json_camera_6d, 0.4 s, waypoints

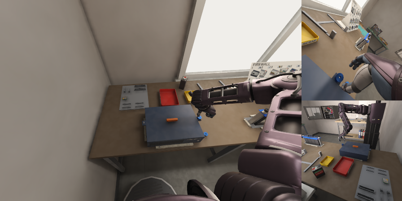R 317 87 624, 1 67 74, 99 -12 10, 48, tips 13 9 104, 20 69 105, 5 70 105, -8 34 55, -18 33 50. Base. Head -12 48. Camera 661, 0 -67 -74
{"arm": {"position": [0.317, 0.087, 0.624], "rotation": [-0.155, -0.732, 0.664, 0.988, -0.119, 0.098], "gripper": 0.048, "thumb": [0.013, 0.009, 0.104], "index": [0.020, 0.069, 0.105], "middle": [0.005, 0.070, 0.105], "ring": [-0.008, 0.034, 0.055], "little": [-0.018, 0.033, 0.050]}, "base": [0.000, 0.000, 0.000], "head": [-0.211, 0.836]}

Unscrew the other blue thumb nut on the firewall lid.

{"arm": {"position": [0.310, 0.092, 0.643], "rotation": [0.082, -0.739, 0.668, 0.997, 0.057, -0.059], "gripper": 0.048, "thumb": [0.013, 0.009, 0.104], "index": [0.020, 0.070, 0.105], "middle": [0.005, 0.070, 0.105], "ring": [-0.009, 0.034, 0.055], "little": [-0.018, 0.033, 0.050]}, "base": [0.000, 0.000, 0.000], "head": [-0.210, 0.837]}
